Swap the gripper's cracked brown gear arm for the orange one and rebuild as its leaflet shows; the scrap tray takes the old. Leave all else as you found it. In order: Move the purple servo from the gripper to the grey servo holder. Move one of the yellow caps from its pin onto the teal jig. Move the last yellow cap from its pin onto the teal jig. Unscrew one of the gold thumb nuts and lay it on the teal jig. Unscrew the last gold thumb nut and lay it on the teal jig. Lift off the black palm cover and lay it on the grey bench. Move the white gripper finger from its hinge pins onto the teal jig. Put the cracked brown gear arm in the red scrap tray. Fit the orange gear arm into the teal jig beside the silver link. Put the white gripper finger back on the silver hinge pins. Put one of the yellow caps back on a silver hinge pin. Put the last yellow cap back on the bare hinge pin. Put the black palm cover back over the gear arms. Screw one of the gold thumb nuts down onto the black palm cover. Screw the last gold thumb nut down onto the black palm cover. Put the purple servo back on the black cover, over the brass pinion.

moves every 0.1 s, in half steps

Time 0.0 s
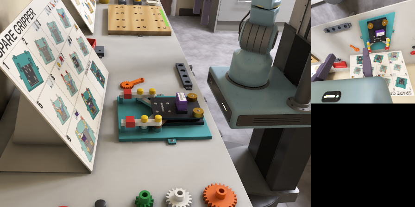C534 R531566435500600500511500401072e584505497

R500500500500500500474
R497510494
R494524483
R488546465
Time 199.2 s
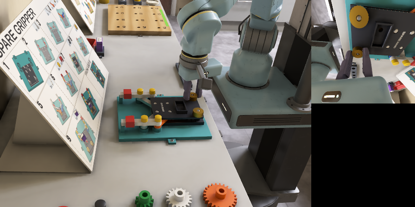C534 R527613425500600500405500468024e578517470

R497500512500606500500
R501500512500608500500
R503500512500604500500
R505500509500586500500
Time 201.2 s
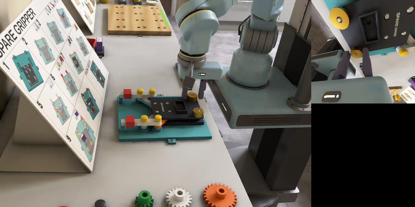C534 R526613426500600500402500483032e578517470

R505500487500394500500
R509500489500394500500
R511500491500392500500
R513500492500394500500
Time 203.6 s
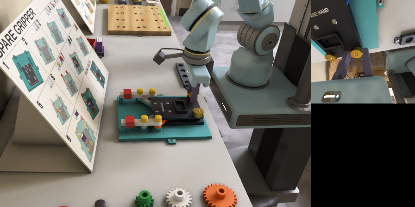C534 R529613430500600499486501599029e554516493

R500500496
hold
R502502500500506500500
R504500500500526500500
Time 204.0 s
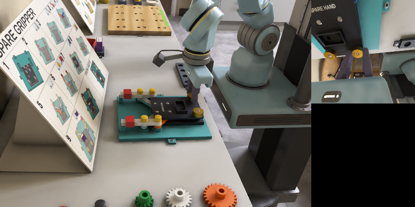C534 R529613429500600499482501598025e553516493

R506500499500552500500
R508502499500580500500
R510502497500598500500
R509502495500606500500
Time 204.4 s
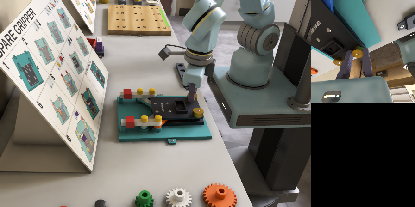C534 R531613429500600499535501594025e557515491

R509502493500608500500
R507502491500606500500
R505502489500606500500
R503502490500608500500
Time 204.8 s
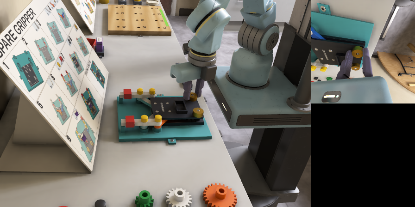C534 R532613428499600499587501549025e562514487

R501502488500608500500
R499502488500608500500
R497502488500608500500
R495502489500606500500
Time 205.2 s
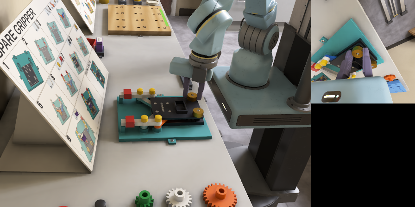C534 R533613425499600500592501461025e566514483

R493502491500608500500e521504473
R491502493500608500500
R489502495500608500500
R488502497500608500500
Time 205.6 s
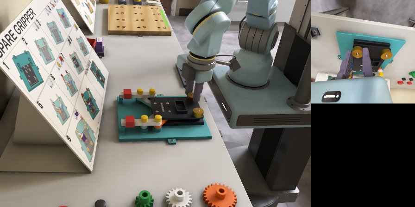C534 R531613424499600500545500411025e570515478

R488502499500606498500
R488502501500608498500
R488502503500608500500
R489502505500606500500
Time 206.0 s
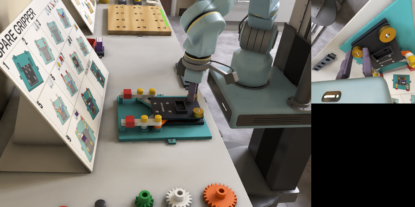C534 R529613424500600500458500409025e574516474

R491502507500606500500
R491502511500608500500
R493500511500606500500
R497502512500606500500
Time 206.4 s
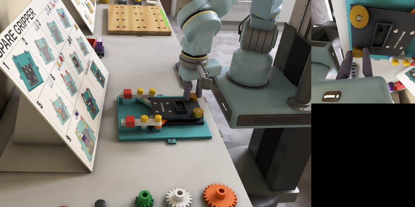C534 R527613425500600500409500458025e578517471

R499502512500606500500
R501502512500606500500
R503502512500604500500
R505500509500590500500
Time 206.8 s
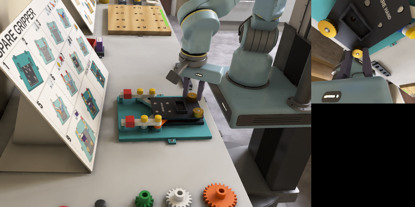C534 R527613427500600499407500536025e583517467

R505500506500566500500
R502500504500536498500
hold
R500500500500502500500
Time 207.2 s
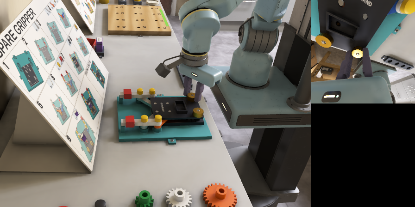C534 R527613429500600499429500570025e586518466

hold
hold
R500500500500500500510
R500500500500500500507
hold
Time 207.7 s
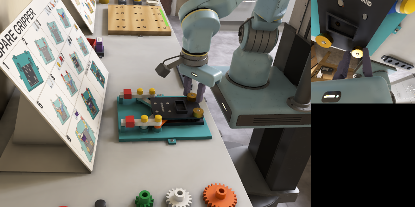C534 R527613429500600499429500571032e586518466

hold
R500500500500494500500
R496500498500474500500
R492500497500450500500
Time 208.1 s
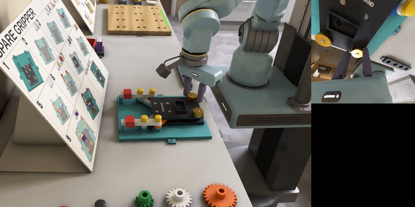C534 R527613429500600500424500565032e585518466

R491500495500422500500
R495500491500402500500
R496500486500394500500
R500502484500392500500
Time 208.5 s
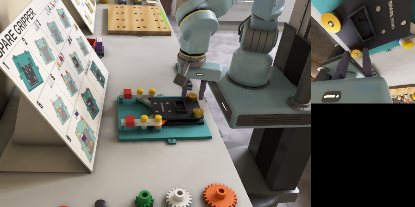C534 R526613427500600500401500513032e579517469

R502500486500392500500
R507500487500394500500
R509500489500394500500
R511500491500394500500
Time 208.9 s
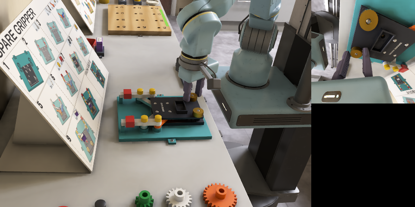C534 R527613424500600500429500430032e574516472

R511500493500394500500
R513500494500392500500
R514500498500394500500e491498513
R514500502500394500500
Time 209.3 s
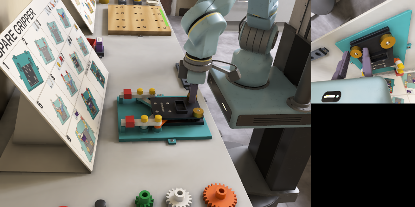C534 R530613423500600500501500400032e571516476

R515500504500394500500
R513500507500394502500
R511500509500394502500
R509500511500394500500
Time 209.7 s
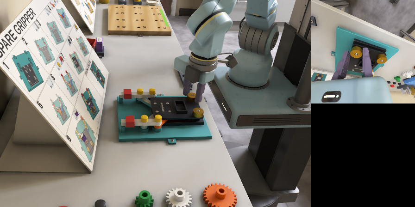C534 R533613424499600500573501431032e568515480

R506500513500394500500
R506500513500394500500
R502500514500394500500
R498500514500394500500
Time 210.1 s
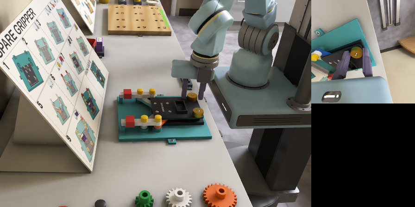C534 R534613427499600500600501505032e565514485

R495500513500394500500
R493500513500392500500
R491500511500392500500
R489500509500394500500
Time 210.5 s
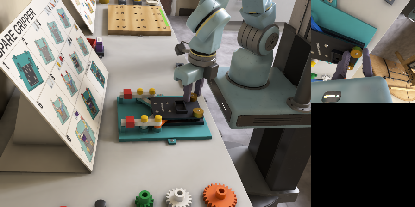C534 R532613429499600500565501576032e560514489

R487500506500394500500
R486500504500394500500
R488500501500412498500
R490500499500434498485
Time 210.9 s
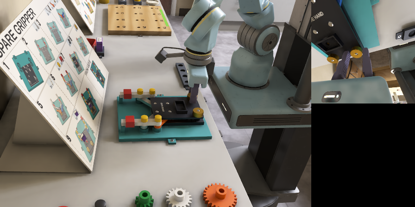C534 R530613430500600500497500600032e554516493

R496500496500464500500
R499500494500488500500
R502500500
R502500500500506500500
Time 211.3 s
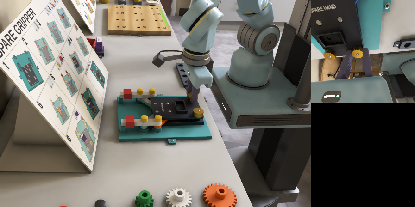C534 R529613429500600499480500598025e552517493

R504500500500526500500
R506500501500552500490
R510500499500580500500
R512500499500598500500e534490480
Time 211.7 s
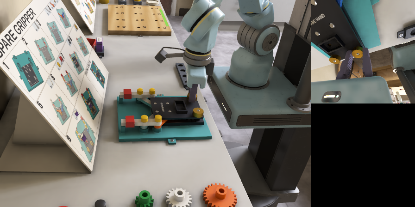C534 R530613429500600499516501599024e555515492

R511500495500606500500
R511500493500608500500
R509500491500606500500
R507500489500606500500
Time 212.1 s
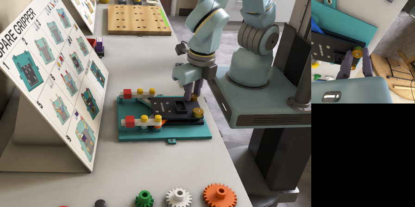C534 R532613429499600499576501565024e562514488

R505500487500606500500
R503500488500608500500
R499500488500608500500
R497500488500606500500
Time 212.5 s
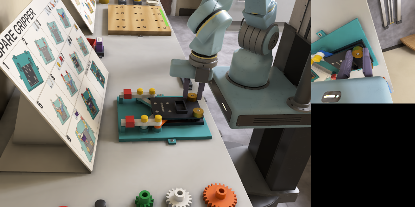C534 R533613426499600500598501480024e566514483

R495500489500606500500
R493500489500608500500
R489500491500608500500
R489500493500606500500
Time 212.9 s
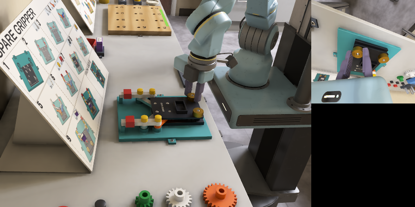C534 R532613424499600500554500416024e569515479

R487500495500608500500
R486500498500608500500
R486500502500606500500
R486500504500606500500
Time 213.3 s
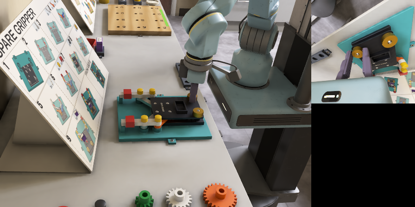C534 R529613423500600500476500403024e572516475

R489500505500606500500
R489500507500606500500
R491500511500608500500e524504481
R493500511500606500500
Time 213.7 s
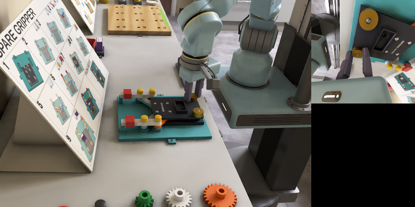C534 R527613425500600500413500450024e577517471

R495500513500604500500
R497500512500606500500
R502500514500608500500
R503500512500604500500
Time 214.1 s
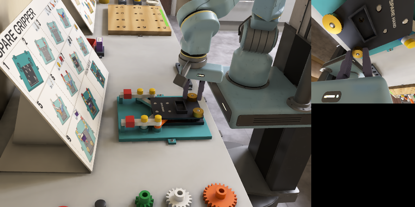C534 R527613427500600500404500527024e582517468

R505500509500588500500
R505500507500566500500
R502500504500538500500
R502500502
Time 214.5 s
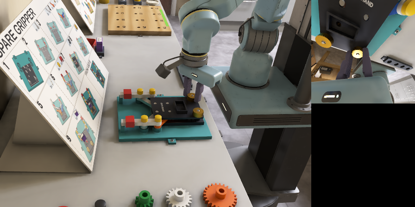C534 R527613428500600500429500570024e586518465

hold
hold
R500500500500498500510
R500500500500498500507
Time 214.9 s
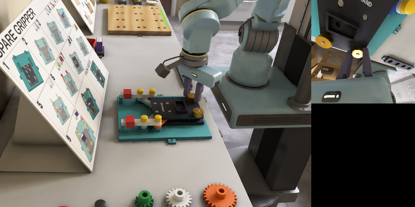C534 R527613428500600500429500571027e586518465

hold
R502500500
R500500500500488500500
R494500501500466500500
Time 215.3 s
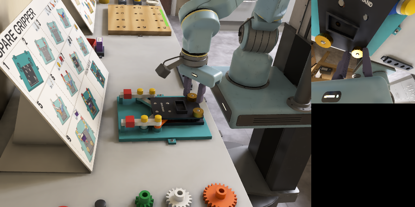C534 R527613429500600500427500568032e586518465

R492500497500438500500
R493500491500416500500
R496500486500402500500
R498500486500398500500
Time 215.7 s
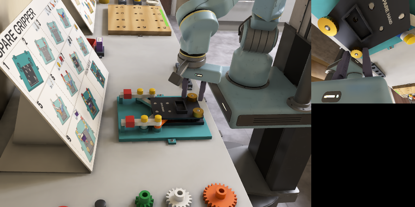C534 R526613427500600500401500517032e581517468

R501500488500398500500
R503500488500398500500
R505500487500398500500
R509500489502400500500
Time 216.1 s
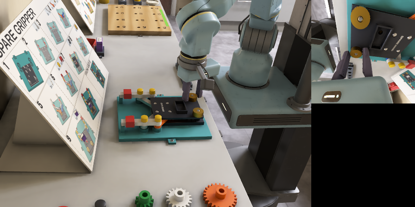C534 R526613424500600500418500443032e575517471

R511500491502400500500
R511500493500400500500
R512500497500398500500
R514500498500398500500
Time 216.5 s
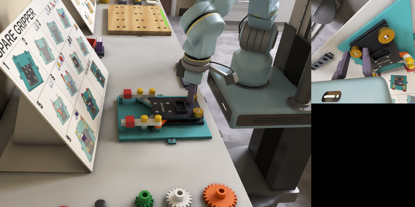C534 R528613423500600500471500404032e572516475

R516500500500398500500
R515500504500398500500
R513500507500398500500
R511500507500398500500
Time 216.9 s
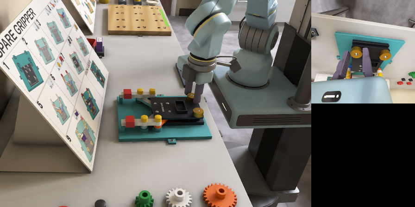C534 R532613423499600500554500416032e569515479

R509500509500398500500
R507500511500398500500
R505500511500408500500
R503500510500426500500
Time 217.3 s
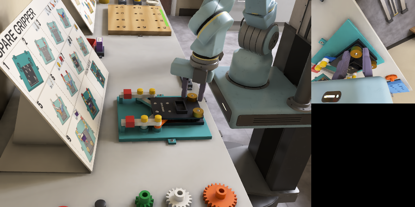C534 R534613425499600500597501474032e565514483

R499500506500452500485
R494498503
R496500500500496500500
hold
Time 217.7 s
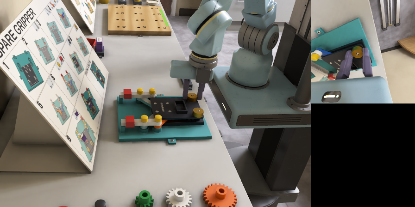C534 R533613426499600500600501496025e564514484

R500500498500514500500
R500500496500536500500e513500490
R497500494500562500500
R497500492500586500500
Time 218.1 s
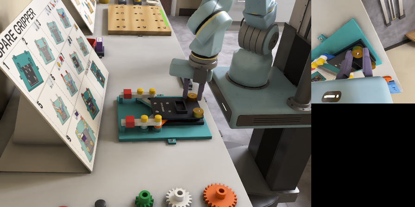C534 R533613426499600500596501471025e566514483

R495500491500598500500
R493500493500600500500
R491500493500602500500
R489500495500604500500
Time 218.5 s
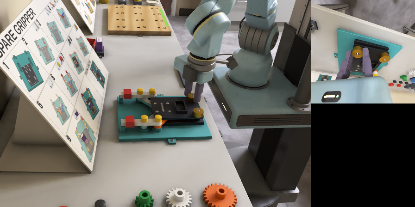C534 R531613424500600500550500413025e569515478

R490500497500600500500
R490498499500602500500
R490498501500602500500
R490498503500600500500
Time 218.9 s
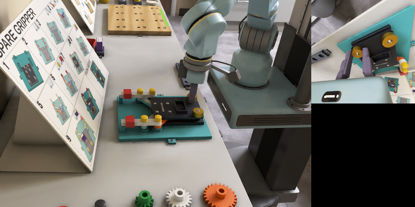C534 R529614423500600500476500403025e572516475

R491498505500602500500
R491498507500602500500
R493498509500600500500
R495498509500602500500
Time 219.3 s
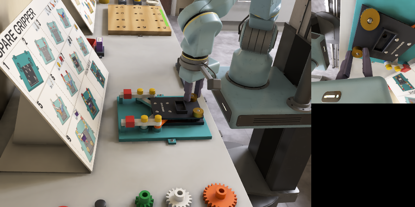C534 R527614425500600500416500446025e576517472

R497498510500602500500
R499498510500602500500
R501500512500602500500e530506480
R503500512500604500500
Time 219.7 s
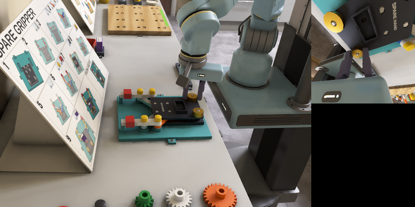C534 R527613427500600500402500520026e581517468

R505500509500594498500
R505500507500576498500
R504500504500550500500
R502500502500524500500
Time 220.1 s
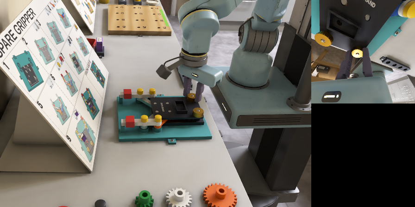C534 R527613429500600500427500568025e586518465

hold
hold
R500500500500500500510
R500500500500500500506
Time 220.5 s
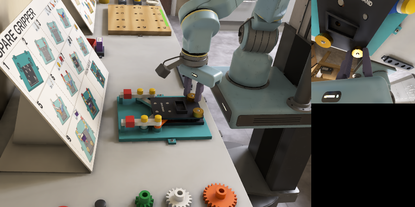C534 R528613429500600500429500570026e586518465

hold
hold
R500492500
R500476500
